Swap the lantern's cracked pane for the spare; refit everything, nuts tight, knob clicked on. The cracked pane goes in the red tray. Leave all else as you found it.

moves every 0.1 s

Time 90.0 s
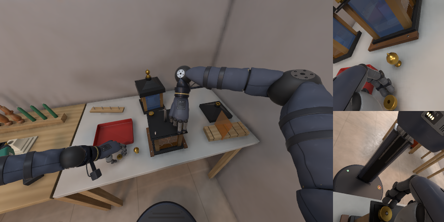C545 R514604328500600501476501403030t514524624i523569625m506569625r490540562l478539556e580542312 L436645311502600504437505422034t515478624i524429625m506429625r490460566l479461559e360559253 E500545

R500500500500553500500t501500500l500500502e543494480
R500499500500554501500r500500502 Lt501500500
R500499500500554501500r500500502l500500502e540488474
R500500500500553501500r500500502 Lt501500501
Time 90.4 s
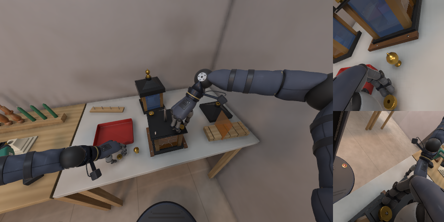C545 R514603328501600500414501448030t515524624i523569625m506569625r490540565l478539558e597539303 L436645311502600505437505422034t515478624i524429625m506429625r490460566l479461559e360559253 E500545

R500500500500551501500e525476475
R499500500500547501500l501500501
R499499500501542501500e501460482
R499500500501531501500
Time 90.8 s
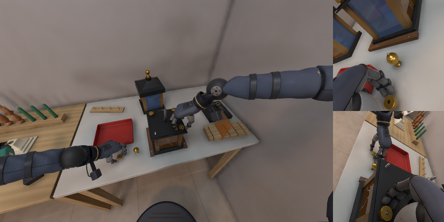C545 R514604329501600500400501508030t515524624i523569625m506569625r490540566l478539559e603526294 L436645311502600505437505422034t515478624i524429625m506429625r490460566l479461559e360559253 E500545

R499499500500520501500
R500500500500515500500e483468494
R500500501500515500500
R500500500500514500500
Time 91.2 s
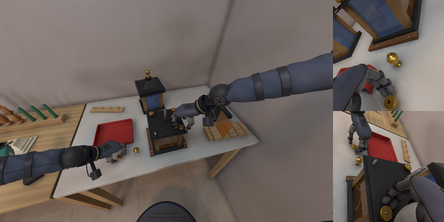C545 R514604329500600500409500541030t515524624i523569625m506569625r490540566l479539559e596512291 L436645311502600505437505422034t515478624i524429625m506429625r490460566l479461559e360559253 E500545

R500500500500514500500e472469493
R500500500500515499500e482482495
R500501499499518499500e504505501
R500501500499523500500e523527507
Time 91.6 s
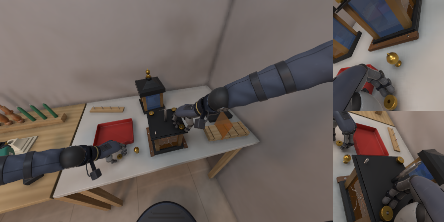C545 R514603328501600500420501560030t515524624i523569625m506569625r490540566l479539559e590505290 L436644311502600505437505422033t515477624i524429625m506429625r490460566l479461559e360559253 E500545

R500500502500527501500e524534511
R501500502501528500500
R499500502501536500500
R498500501500546500500e473501519
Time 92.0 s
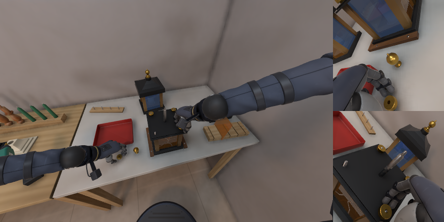C545 R514604328500600500453500588030t515524624i523569625m506569625r490540566l479539559e594515294 L436645311502600505437505422034t515478624i524429625m506429625r490460566l479461559e359559253 E500545

R498500500500552500500
R499500500500553499500e450492520
R500501500499553499500
R500501500499553499500e450497515
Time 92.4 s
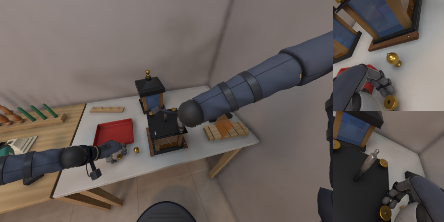C545 R514603329499600500527500596030t515524624i523569625m506569625r490540566l479539559e576513303 L436644311502600505437505422033t515478624i524429625m506429625r490460566l479461559e360559253 E500545

R499501500500553500500e459510517
R499501500500553499500
R500501500499553499500
R500501500499553500500t500502500i500498500m500498500e474510508
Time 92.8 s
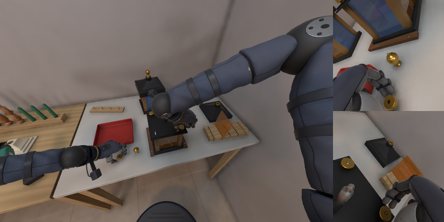C545 R514603329500600501582499558030t515524624i523569625m506569625r490540566l479539559e561518309 L436645311502600505437505422033t515478624i524429625m506429625r490460566l479461559e360559253 E500545

R500501500499547500500t500504500i500496500m500495500
R499501499499538500500t500504500e479493498
R500501499499532500500t500504500i500496500m500496500e463468483
R499499501500524500500t500504499i500499499m500498499e462464478
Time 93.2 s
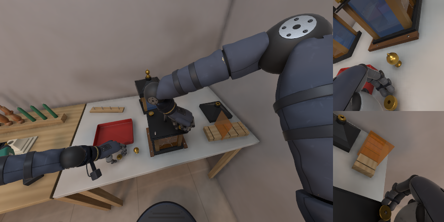C545 R514604328500600500600500492023t515527624i523565625m506565625r490540566l479539559e550514307 L436645311502600505437505422034t515478624i524429625m506429625r490460566l479461559e359559253 E500545

R499498502501513500500t502520494i499491497m500491496r500500498l500500499
Rt504533487i498485495m499486493r500500497l500500497
Rt503527489i498485495m499488494
Rt505528489i498485495r500500497l501500497 Lt500502501
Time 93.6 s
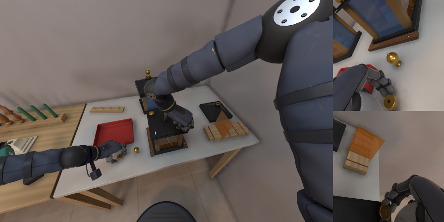C545 R513604328500600501598500480016t513531623i523564625m505561623r490540564l479540557e545510304 L436644311502600505437505422033t515477624i524429625m506429625r490460566l479461559e360559253 E500545

R501500501499488500500t506531486i498484494m500489495r500500497e507501502
R502500501499467500500t507533485i498481493m500486494l501501498e520505505
R502500501500452500500t505528489i498484495m500488496r500500497l500500498e532510507
R502500502500447500500t504520493i498489497m500492498l500500498e539515508
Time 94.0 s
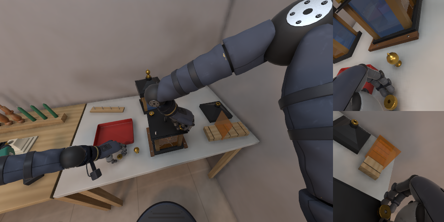C545 R514604328500600500598500520015t513531623i525563625m506560624r490540561l479540554e553512306 L436644311502600505437505422033t515477625i524429625m506429625r490460566l479461559e360559254 E500545

R501500502500447500500t504516495i498491498m500495499r500501497l500500498e544519508 Lt500502500
R500500502500447500500t503514496i498493498m500497499r500501497l500501498
R499501502501447501500t502510497i499494498m501498499
R499501501501447501500t502508499i499496499m501500500r500501498l500501499
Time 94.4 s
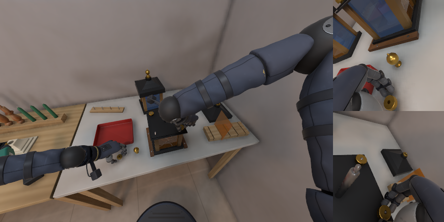C545 R514604328500600500555500583017t514530624i523564625m506561625r490541557l479541552e570517306 L436645311502600505437505422034t515478625i524429625m506429625r490460566l479461559e360559254 E500545

R499500501500447500500t502505499i500497499l500501499
R498501501500447500500t502507498i499494498m500498499r499502500l500501500e550506482
R498501500500447500500t502508498r499502500
R498501499500447500500i499494499e545507477
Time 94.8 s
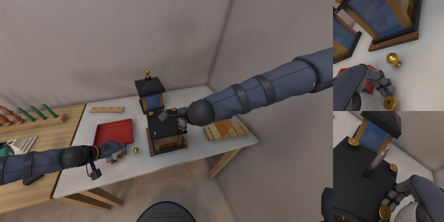C545 R514603329501600500481500598018t514530624i523564625m506562625r490543557l478542551e590519299 L436645311502600505437505422034t515478624i524429625m506429625r490460566l479461559e359559253 E500545

R498501499500452501500t502513496i499492498m500495498
R498500499499461501500t503519494i499488497m500493497 Lt501500500
R498501498499468500500t503518494e507493490
R498501498499470500500t503516495
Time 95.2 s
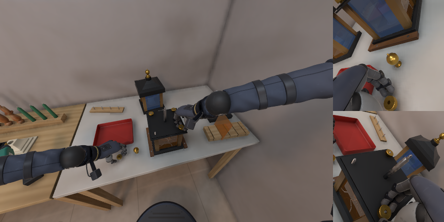C545 R514603329500600500432500574017t514531624i524564625m506562624r490543556l478542551e600518292 L436645311502600505437505422034t515479624i524429625m506429625r490460566l479461559e359559253 E500545

R498500498499472500500t503514496i498490497m500494498r500500499e505504498
R498500498499474500500t504513496i498491497l500500499e515526503
R498501498499474501500t504512497m500495499e518540506 Lt501500500
R499501498499473500500t504510497i499494498m500496499
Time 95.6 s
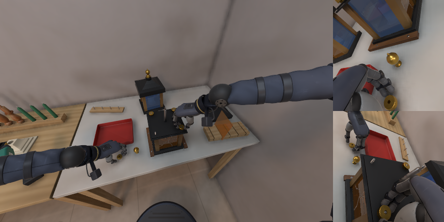C545 R514603329500600501407500536017t514530624i523564625m506561625r490543556l478542551e605526292 L436645311502600505437505422034t515478624i524429625m506429625r490460566l479461559e360559253 E500545

R499500497499470500500i499493498m500497499
R498501497498465500500t502509498i499493498m500498499
R499501497498461500500t501509498
R499501497498455499500t501510498i499492498m500497499 Lt500500501
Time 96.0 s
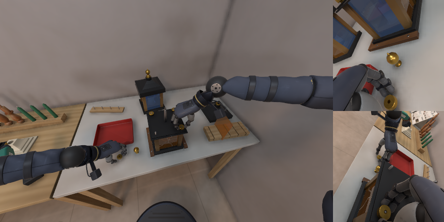C545 R514603329500600502401500488018t515530624i524564625m506561625r490543556l478542551e605540297 L436645311502600505437505422034t515478624i524429625m506429625r490460566l479461559e360559253 E500545

R499501497499449499500e471517525
R500501497498447499500t502510497
R500501497498446499500e460509525
R501501498498446499500t503509498i499494499m500497499
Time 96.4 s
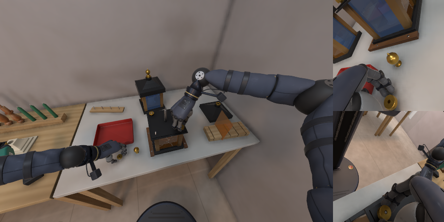C545 R514603329500600501435501424018t514530624i524564625m506561625r490543556l478542551e592546307 L436644311502600505437505422033t515477625i524429625m506429625r490460566l479461559e360559253 E500545

R501501498499446499500t503508498i499494498m500498499e456503520
R501501498499446499500
R502501499499447498500t502507498i499495498e458496513
R501501499500447498500t502509498i499494499e460485509
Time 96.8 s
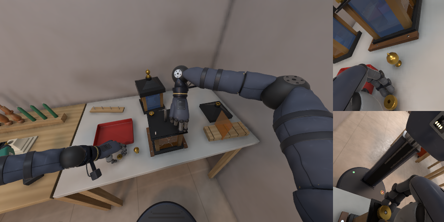C545 R513603329498600501498501400018t514529624i523564625m506561624r490543556l478542551e575546314 L436644311502600505437505422033t515477625i524429625m506429625r490460566l479461559e360559253 E500545

R501500500500451498500t502508498i500496499e466472503
R502500500499470498500t500502500i500498500m500499500 Lt500501500
Rt500499500i500501500m500501500
Rt500498500i500502500m500503500
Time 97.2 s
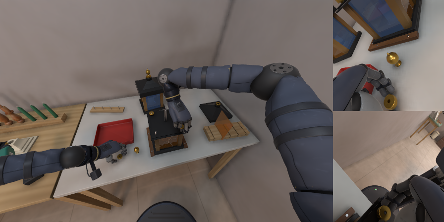C545 R514603329500600500551500414020t514528624i523564625m506561625r490543556l478542551e566540316 L436645311502600505437505422032t515477624i524429625m506429625r490460566l479461559e360559254 E500545

R502500501500500500500t500497500i500504500m500504500 Lt500502500
Rt500497500m500504500
Rt501497500m500503500
Rt501499500m500504500r500499502l500499501
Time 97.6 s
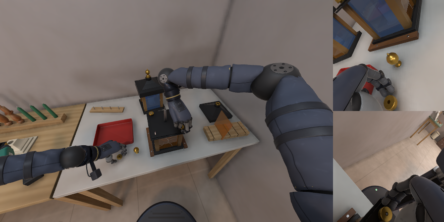C545 R514603329500600500552500414028t514524624i523568625m506566625r490543556l478542551e566539315 L436645311502600505437505422034t515478624i524429625m506429625r490460566l479461559e360559253 E500545

R499500500i500501500r500499504l500498504
Rl501497504 Lt500501501
R500500500500505500500i500501500m500501501r500499506l501499505
R500500500500524500500r500500504e511499498
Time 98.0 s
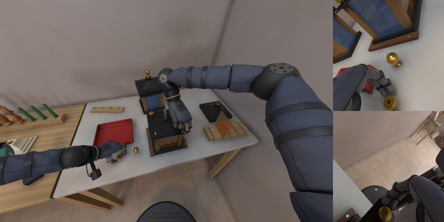C545 R514603328500600500549500413030t515524624i523569625m506569625r490541560l478539555e566540315 L436645311502600505437505422034t515478624i524429625m506429625r490460566l479461559e360559253 E500545

R500500500500543500500r500501503l501500502
R500500501500551500500r500500502l500500502e531501493
R500500501500553501500
R500500501500553501500m501501500l500500502e540497486
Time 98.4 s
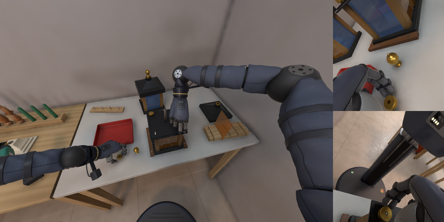C545 R514603328501600501493501400030t515524624i523569625m506569625r490542564l478539558e578540312 L436645311502600505437505422034t515478625i524429625m506429625r490460566l479461559e360559253 E500545

R500500500499553501500r500499501
R500499500500554501500e543492478
R500500500500554501500r500499501
R500499500500553501500e535483474
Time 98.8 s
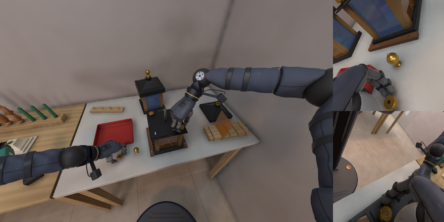C545 R514603328501600500419501442031t515524624i523569625m507570626r490540565l478539559e595537304 L436644311502600505437505422033t515478625i524429625m506429625r490460566l479461559e360559253 E500545

R500500500500552501500r500500501
R499499500500550501500e516467475 Lt501501500
R499499500500547501500
R499499500501536500500
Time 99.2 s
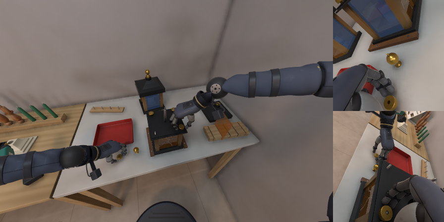C545 R514603329500600500401500511031t515524624i523569625m507570626r490540566l478539559e601523294 L436644311502600505437505422034t515478624i524429625m506429625r490460566l479461559e360559253 E500545

R499500500500522500500
R499500500500514500500 Lt501501500
R500500501500513500500
R500500501500513500500
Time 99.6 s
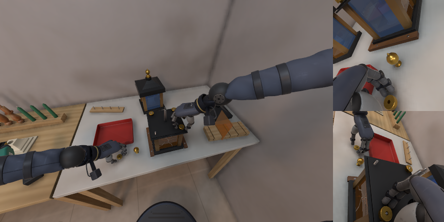C545 R514603328500600500407500538031t515524624i523569625m507570626r490540566l478539559e594510290 L436644311502600505437505422034t515478624i524429625m506429625r490460566l479461559e360559253 E500545

R500500500500513500500e479477495
R500500499500512499500e489487497
R500501500500513500500e494493498
R500501500500516500500e506506501
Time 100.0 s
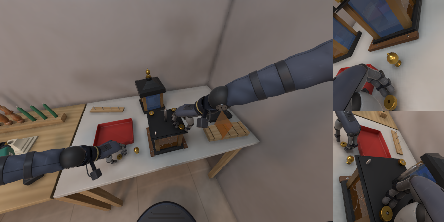C545 R514603328500600500416500554031t515524624i523569625m507570626r490540566l478539559e589503289 L436645311502600505437505422033t515478624i524429625m506429625r490460566l479461559e360559253 E500545

R500501500500521500500e522524506
R500500501500525500500e526533510
R500499502500527500500
R500499502500532500500 Lt500501501
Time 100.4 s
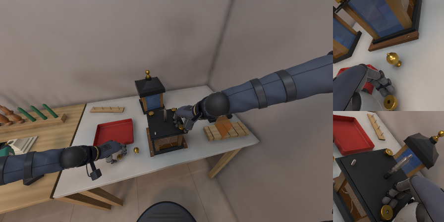C545 R514604328500600500439500579031t515524624i523569625m507570626r490540566l478539559e595513292 L436645311502600505437505422034t515478624i524429625m506429625r490460566l479461559e359559253 E500545

R499500501500542500500
R498501500500550500500e463497520
R499501500500553500500
R499500500500553499500e447492519
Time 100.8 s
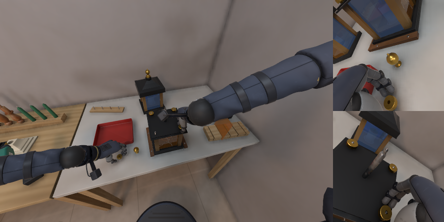C545 R514603329499600500502500600031t515524624i523569625m507570626r490540566l478539559e583513300 L436644311502600505437505422033t515478625i524429625m506429625r490460566l479461559e360559253 E500545

R499500500500553499500
R499501500500553499500
R500502500499553499500e466517517
R500501500499554500500
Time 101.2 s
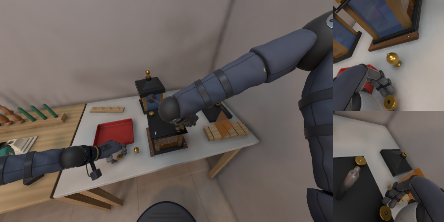C545 R514603329500600501572499570031t515524624i523569625m507570626r490540566l478539559e565516307 L436645311502600505437505422033t515477625i524429625m506429625r490460566l479461559e360559254 E500545

R500501500499554500500e473512509
R499501500499548500500t500505500i500495500m500494500e476506505
R499501500499540499500e482501502 Lt501501500
R500501499499534499500t500505500i500495500m500494500e469477488
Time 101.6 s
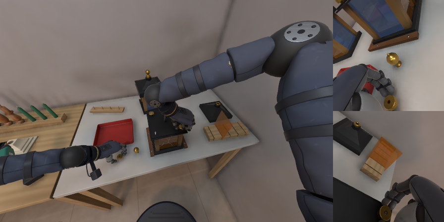C545 R514603328500600501600500507024t515527624i523566625m507566626r490540566l478539559e556519310 L436645311502600505437505422033t515477625i524429625m506429625r490460566l479461559e360559253 E500545

R500500501499528500500t501507498i500497499m499496498e461464479
R499498502501516501500t503524492i499489496m499490495r500500497l501500498e474476484
Rt506537483i498482493m499484492
Rt504533486m499485493r500500497l501500497
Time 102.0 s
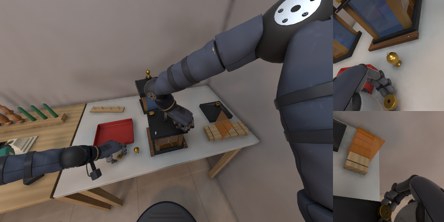C545 R514603328500600501598500480017t514531623i524564625m506562624r490540564l479539558e545510304 L436644311502600505437505422033t515477624i524429625m506429625r490460566l479461559e360559254 E500545

Rt503525490i497485495m499488495r500500497
R502499501499493500500t503522492i497487496m500490496r500500497l501500498e505501502
R502500500499474500500t503521493i497490497m500492497r500500497l500500498e516505505
R501500500500456500500t503518494i498491497m500493497r500500497l500500498e528509507
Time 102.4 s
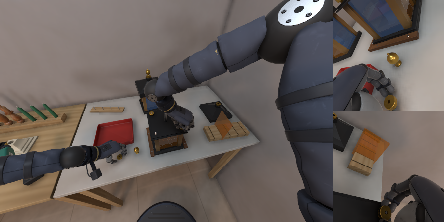C545 R514604328500600500600500496017t514530624i524563625m506562624r490540561l479539555e548511305 L436645311502600505437505422033t516477624i524429625m506429625r490460566l479461559e360559253 E500545

R501500500500448500500t502514496i499493498m500496498l500500498e536514508 Lt500502500
R501500501500447500500t501509497i499495498m501497499r500501497l500501498e540514506
R500500501500447500500t500509498m501498500l500501498e543515503 Lt500502500
R500500501501447500500i499494498
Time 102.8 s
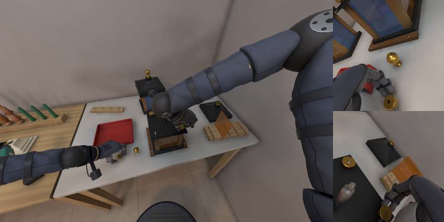C545 R514603328500600499574500567019t515529624i523564625m506562625r490541557l479540552e564516307 L436645311502600505437505422034t515478624i524429625m506429625r490460566l479461559e360559253 E500545

R500500501501447501500t501516496i499491498m500494498r499501499l500501499
R500500500500447501500t501519494i499490497m500493497 Lt500501501
R499500500500448500500m500492497r500501499l500501499e549503483
R499500500500448500500t501515495i499491497m500493497r500502499
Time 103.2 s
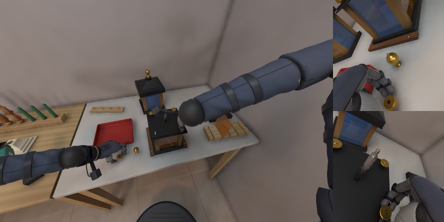C545 R514603329500600500506500600018t514530624i524563625m507562625r490542556l478541551e584518302 L436644311502600505437505422034t515478624i524429625m506429625r490460566l479461559e360559253 E500545

R499500500500447500500t502513497i498492498m499494498e547507477
R499500499500449501500t502512497i498493498m499495498
R499500499500458501500t502511497e524499482
R499501499500466500500t502509497i499494498m500495498
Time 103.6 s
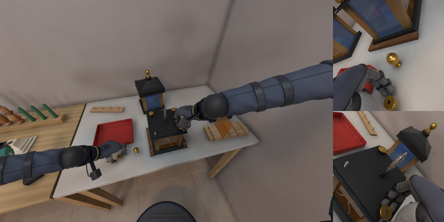C545 R514603328500600500439500579018t514530624i523564625m506563625r490543556l478542551e599519293 L436644311502600505437505422034t515478625i524429625m506429625r490460566l479461559e359559253 E500545

R499501499500470500500t501508498
R499500499499472500500t501509498i499493498e505501497
R499500500499473500500t502513497i499492498m500493498e512519501
R499500500499474500500t502516496i499491498m500492497e517535505
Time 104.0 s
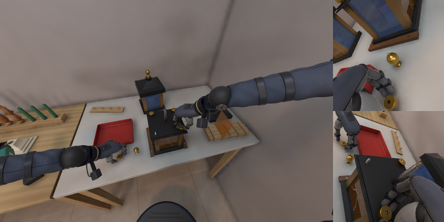C545 R514603329501600501414500552018t513530624i523564625m506562625r490543556l478542551e603521292 L436645311502600505437505422033t515478625i524429625m506429625r490460566l479461559e360559253 E500545

R500500499499474501500t502512497i499493499m500495498
R500501499500471500500t502509498i499495499m501496499 Lt501501500
R499501499500465500500t501506499i499496499m501497499
R499501499500461500500t501504499i500497499m501498499r500499501l501500501
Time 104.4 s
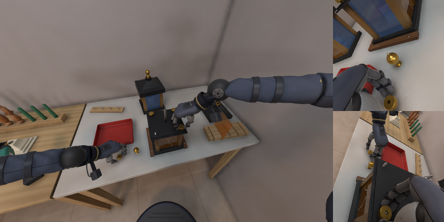C545 R514603329500600501400500506019t513529624i523564626m506563625r490543556l478542551e606536295 L436645311502600505437505422033t515478624i524429625m506429625r490460566l479461559e360559253 E500545

R500501499500455500500t501504499r500499502l501499502
R500501499500450499500t501504499m500499499r500499503l501499503e472520525
R500501499500447499500t501503499i499498499r500499503
R500500499500447500500t502503499r500499503l500499502e461508525
